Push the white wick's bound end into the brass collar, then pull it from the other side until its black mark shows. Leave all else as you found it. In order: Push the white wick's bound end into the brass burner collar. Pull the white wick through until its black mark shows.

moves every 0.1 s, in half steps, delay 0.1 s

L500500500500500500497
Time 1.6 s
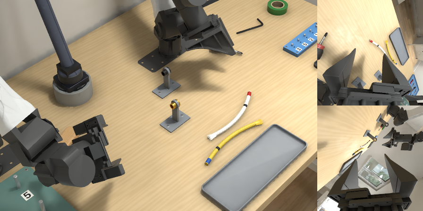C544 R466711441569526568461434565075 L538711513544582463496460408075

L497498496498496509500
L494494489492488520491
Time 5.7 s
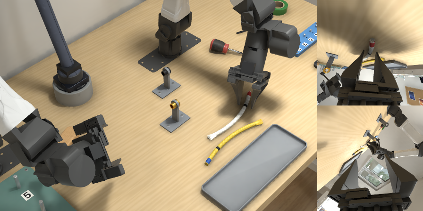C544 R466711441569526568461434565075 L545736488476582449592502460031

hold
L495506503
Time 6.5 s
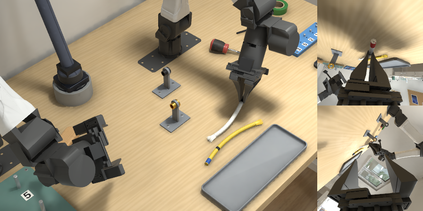C544 R466711441569526568461434565075 L542730487473584452590505457008

L394402431505512495500
L382428430507510496500
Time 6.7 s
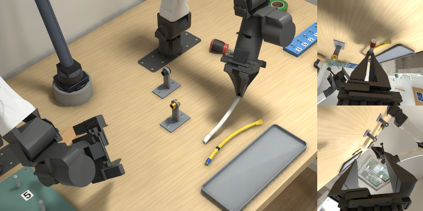C544 R466711442569526568461434565075 L538720482473584452588501452008

L377452427507510496500
L374468423507510496500
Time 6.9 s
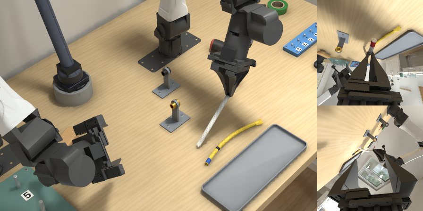C544 R466711441569526568461434565075 L530715477471584454585501447008

L369480424507510495500
L366492423505510495500
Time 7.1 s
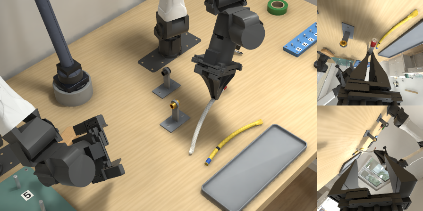C544 R466711441569526568461434565075 L521713472469585457582501443008

L363506426503510493500
L360520432501512494500
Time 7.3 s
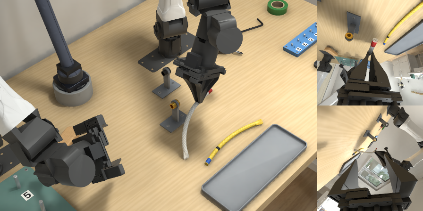C544 R466711441569526568461434565075 L511711468467586460579501439008

L364544452503514493500
L376562472505516495500
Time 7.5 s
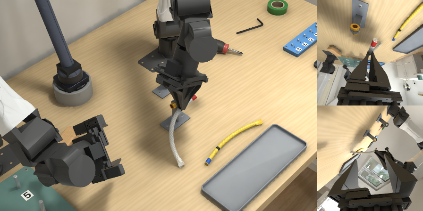C544 R466711441569526568461434565075 L501712464466586463576502435008

L412562489502516498500
L452554506500514500500
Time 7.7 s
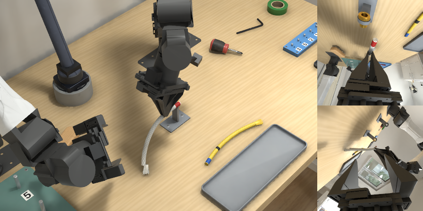C544 R466711441569526568461434565075 L491715462465587466572502431008

L483542516500508502500
L500526512500504502500
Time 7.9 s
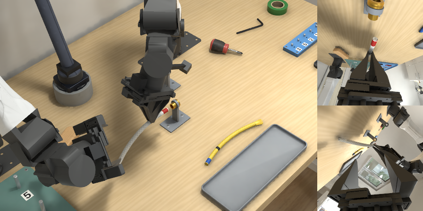C544 R466711441569526568461434565075 L485718462463587468569502427008

L503512504
L502502498
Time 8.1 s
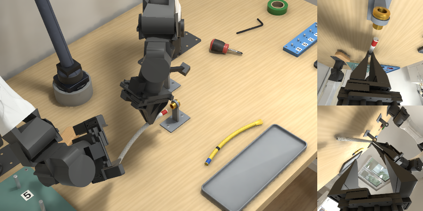C544 R466711441569526568461434565075 L485721464463588470568504427008

hold
hold
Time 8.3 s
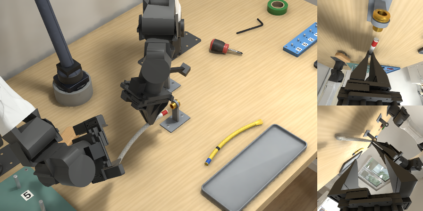C544 R466711441569526568461434565075 L485721463463588469568503427008

hold
L502500500498500500500
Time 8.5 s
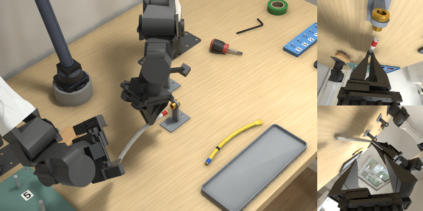C544 R466711442569526568461434565075 L485722463463588469568503427008

L511498504498492500500
L522498510498484498500
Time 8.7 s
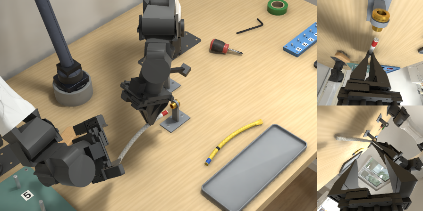C544 R466711442569526568461434565075 L485722463463588469568503427008

L526496515498480498500
L526496517498480498500
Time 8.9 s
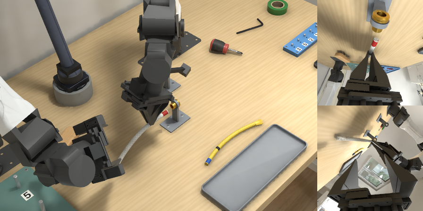C544 R466711441569526568461434565075 L486722464463588469569503428008

hold
L515494505
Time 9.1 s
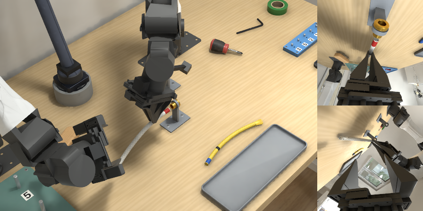C544 R466711441569526568461434565075 L487722466465588468572504430008

hold
L510496498496492499500
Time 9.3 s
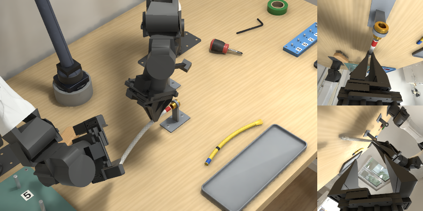C544 R466711441569526568461434565075 L488722466465588468573504432008

hold
hold
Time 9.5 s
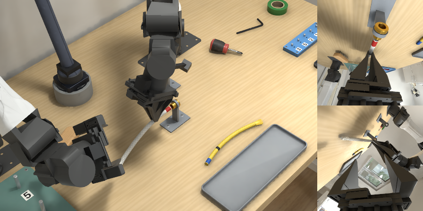C544 R466711441569526568461434565075 L488722466465588468573504432008

L508496500
L506498509498500500500
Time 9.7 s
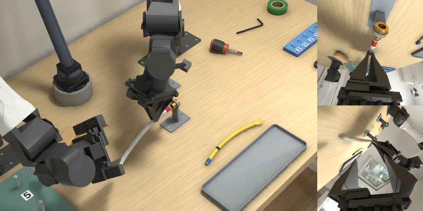C544 R466711441569526568461434565075 L488722466466588467573504432008

L504500518500504502500
L509500523503506504500
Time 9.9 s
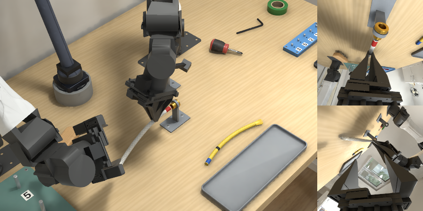C544 R466711441569526568461434565075 L488722466465588467574504432008

L514500528
L520500537
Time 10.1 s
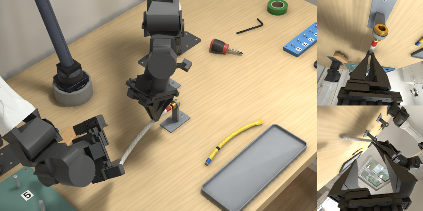C544 R466711441569526568461434565075 L488722467465588467573504432008

L526500546
L529500551
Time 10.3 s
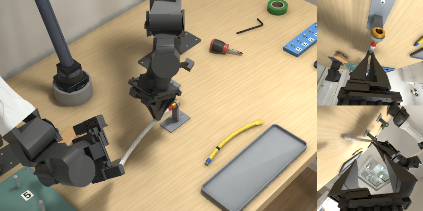C544 R466711441569526568461434565075 L490722468465588468573504432008

L533498551
L529498545
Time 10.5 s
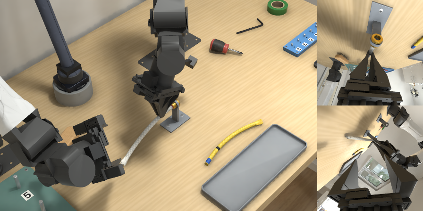C544 R466711441569526568461434565075 L492722470465588468573504432008

L522500538502502502500
L514500530
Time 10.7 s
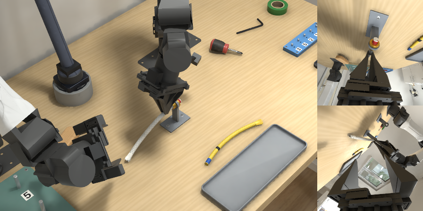C544 R466711441569526568461434565075 L494722472465588467573504432008

hold
hold
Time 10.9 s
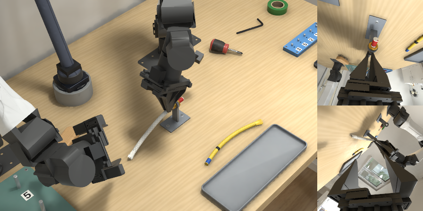C544 R466711441569526568461434565075 L496722474465588468573504432008

hold
hold
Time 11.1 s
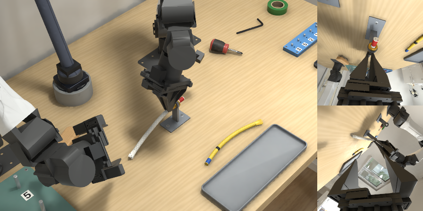C544 R466711441569526568461434565075 L496722474465588468573504432008

L496500513501502504537
hold
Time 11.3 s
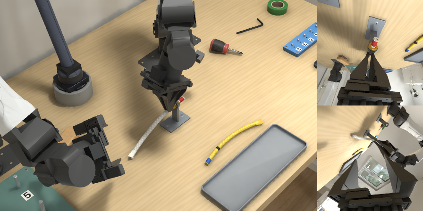C544 R466711441569526568461434565075 L496722474465588468573504432008

hold
hold
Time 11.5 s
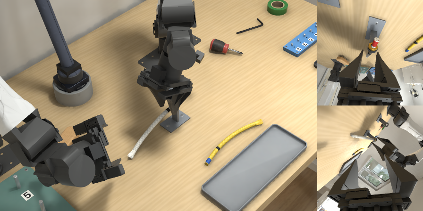C544 R466711441569526568461434565075 L496722474465588468573504432044

L498500513
L504498518499504504500
L509498527493510507500
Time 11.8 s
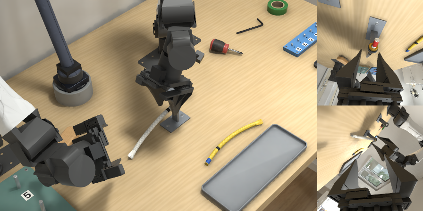C544 R466711441569526568461434565075 L496722474465588468573504432045

L520498539490512510500
L528498549486512513500
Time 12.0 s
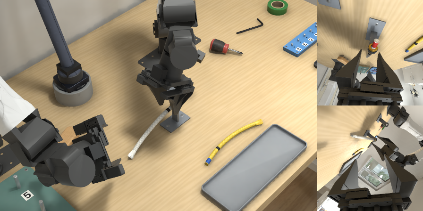C544 R466711441569526568461434565075 L497722475464588468573504431045

L533500551486510513500
L530500547490506512500
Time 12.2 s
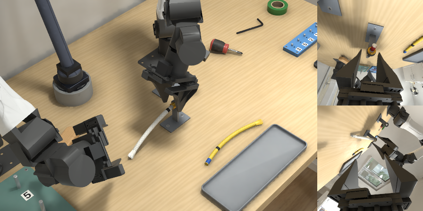C544 R466711441569526568461434565075 L499722478462586465572504431045

L520502537494504509500
hold
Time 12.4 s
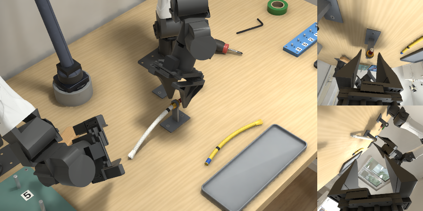C544 R466711441569526568461434565075 L502722480461584463572503431045

hold
hold
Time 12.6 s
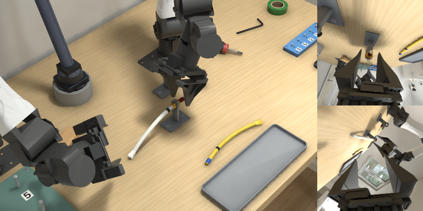C544 R466711441569526568461434565075 L503722481460584463572503431045

L494500511499504504460
L494500511501502504460
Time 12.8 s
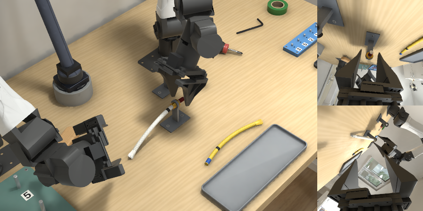C544 R466711442569526568461434565075 L503722482460583463571503430042

L495500513501502504468
hold
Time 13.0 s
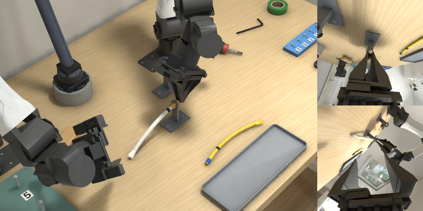C544 R466711441569526568461434565075 L503722482459583462571503430008

L495502513
L498502519
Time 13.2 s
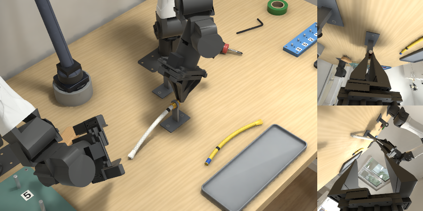C544 R466711441569526568461434565075 L503722482459583462571503430008

L503502526501504504500
L509502537
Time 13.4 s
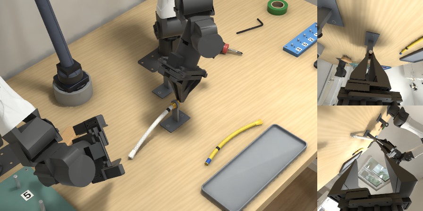C544 R466711441569526568461434565075 L504722482459583462571503430008

L517502544
L522502549
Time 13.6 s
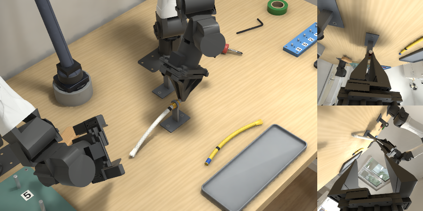C544 R466711441569526568461434565075 L505722483459583462571503430008

L524502550
L524502546501504504500
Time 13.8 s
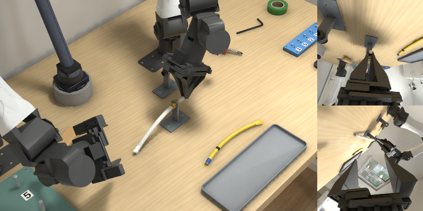C544 R466711441569526568461434565075 L506722485460583462571503430008

L520502541501502504500
L513502534
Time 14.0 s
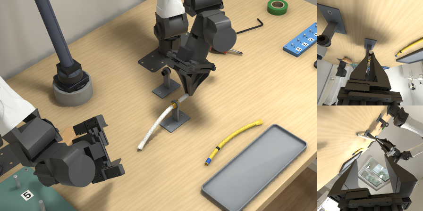C544 R466711441569526568461434565075 L510722487460583462572503431008

hold
hold
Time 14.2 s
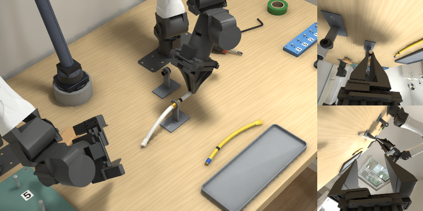C544 R466711441569526568461434565075 L511722489460583462572503431008

L493502514499502504500
hold
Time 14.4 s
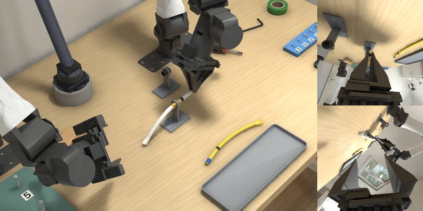C544 R466711441569526568461434565075 L512722490460583462572503430008

L492502512499502504529
hold
